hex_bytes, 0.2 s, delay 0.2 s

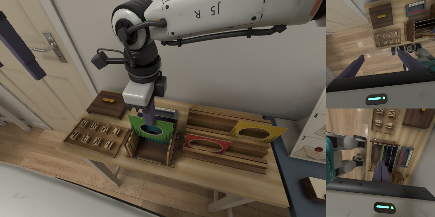R -39 335 239, 0 100 0, 22 -1 97, 1. L -353 184 285, 0 100 0, 96 0 -29, 128. Base. Camera 520, 0 76 65, 100 0 0

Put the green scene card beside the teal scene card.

7FE800916800800800FFF800800800800800800000800800800
